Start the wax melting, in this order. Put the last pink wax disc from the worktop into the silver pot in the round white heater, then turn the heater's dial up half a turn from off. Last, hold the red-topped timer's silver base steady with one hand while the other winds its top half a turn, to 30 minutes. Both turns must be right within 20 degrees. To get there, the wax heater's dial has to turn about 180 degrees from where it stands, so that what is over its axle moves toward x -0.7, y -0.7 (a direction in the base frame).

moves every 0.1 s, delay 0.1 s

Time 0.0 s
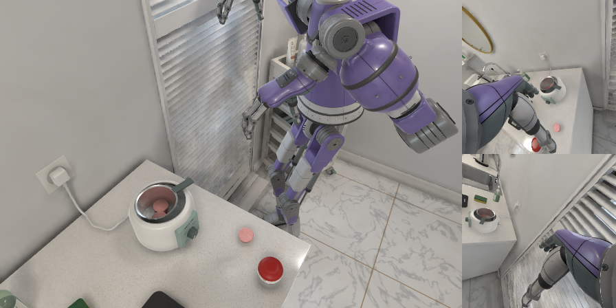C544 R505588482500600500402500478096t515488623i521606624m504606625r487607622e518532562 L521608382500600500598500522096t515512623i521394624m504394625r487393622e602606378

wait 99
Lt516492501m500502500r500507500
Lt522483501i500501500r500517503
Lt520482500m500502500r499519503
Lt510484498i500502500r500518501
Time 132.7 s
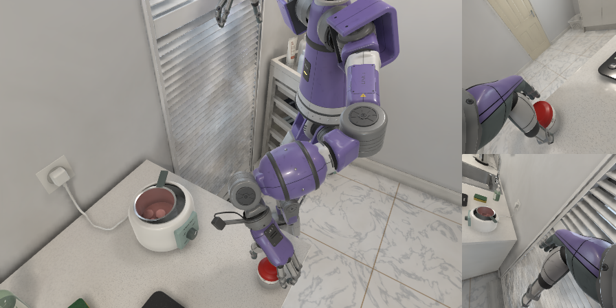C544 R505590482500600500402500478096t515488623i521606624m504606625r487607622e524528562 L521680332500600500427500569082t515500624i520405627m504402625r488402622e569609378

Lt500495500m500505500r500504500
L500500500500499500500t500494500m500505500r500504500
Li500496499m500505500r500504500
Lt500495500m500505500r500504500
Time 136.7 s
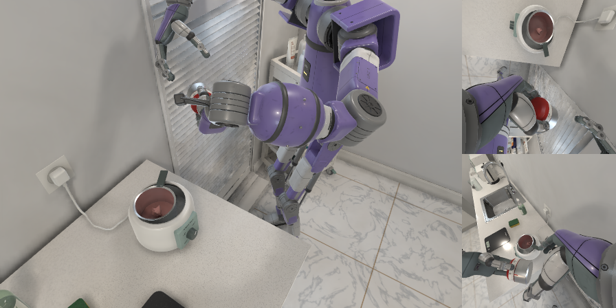C544 R470593421552571453415547478090t515494624i521599625m504599625r488600622e497566516 L479606404474502597507400504053t515481624i521413628m504412625r488415622e563602378

L498499503502501501500
R500500500
hold
hold
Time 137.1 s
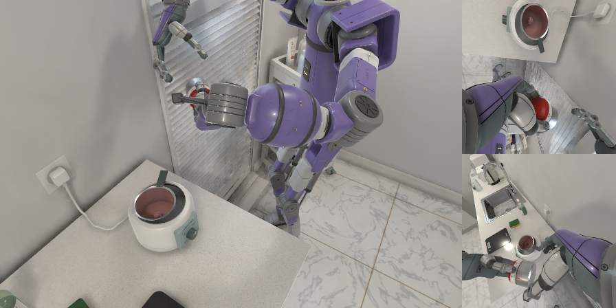C544 R469593420552571452415547478090t515494624i521599625m504599625r488600622e498566516 L479605405475500597508400502053t515481624i521413628m504412625r488415622e562602378

hold
hold
hold
hold
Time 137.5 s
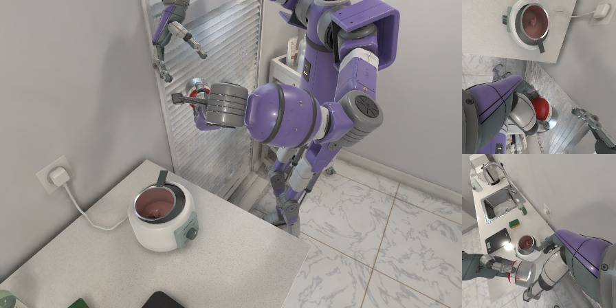C544 R469593420552571452415547478090t515494624i521599625m504599625r488600622e498566516 L479605404475500597508400502053t515481624i521413628m504412625r488415622e562602378

hold
hold
hold
hold
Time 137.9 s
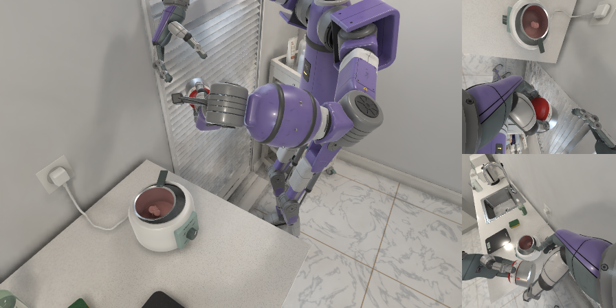C544 R469593420552571452415547478090t515494624i521599625m504599625r488600622e498566516 L479605404475500597508400502053t515481624i521413628m504412625r488415622e562602378

L500499500
R502503498t500505500i500494500m500495500r500495500
R506509495
R510517491t500505500i500494500m500495500r500495500
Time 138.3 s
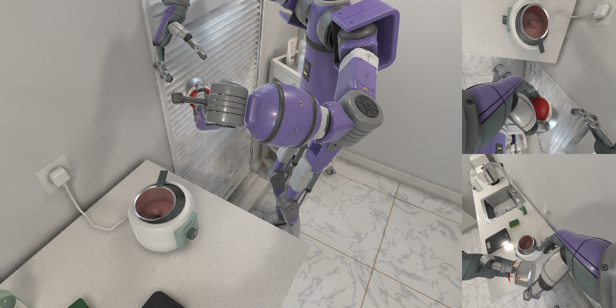C544 R470595420552571452415547478082t515498625i521594625m504596625r488596622e497567516 L479605404475500597508400502053t515481624i521413628m504412625r488415622e562602378

R512523487t500504500i500494500m500495500r500495500
R513525486500501500500t500505500i500494500m500495500r500495500
R511520489t500505500i500494500m500495500r500495500
R508513493t500504500i500494500m500495500r500495500
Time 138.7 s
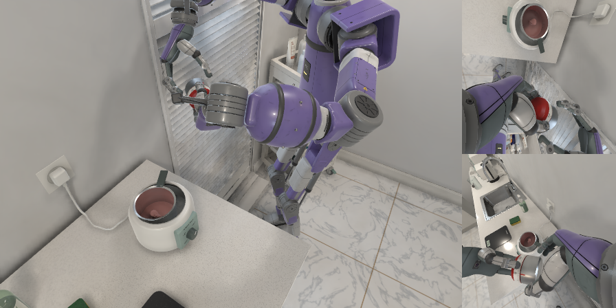C544 R475604415551571452414547479070t515504624i521587625m504590625r488591622e497570514 L479605404475500597508400502053t515481624i521413628m504412625r488415622e562602378

R504506497t500504500i500494500m500495500r500495500
Rt500504500i500495500m500495500r500495500
Rt500504500i500495500m500495500r500495500
Rt500504500i500495500m500495500r500495500
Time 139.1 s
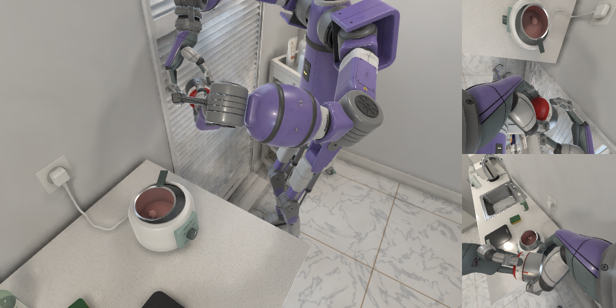C544 R476606414551571452414547479060t515507624i521582625m504584625r488584622e497570514 L479605404475500597508400502053t515481624i521413628m504412625r488415622e562602378

Rt500499500i500500501m500495500r500495500
Ri500501500m500499500r500495500
Rt501519499i500490499m500496499r500495500
Rt502536494i500480497m500491498
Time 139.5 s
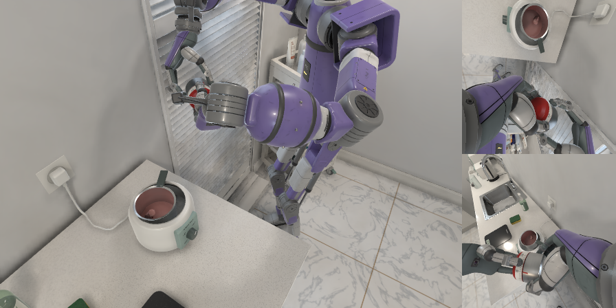C544 R476606414551571452414547479058t515508625i521581625m504582625r488578622e497570514 L479605404475500597508400502053t515481624i521413628m504412625r488415622e562602378

Rt503547487i499474494m500486497
Ri499474494
Rt504545486i499471493m500483496r500497500
hold
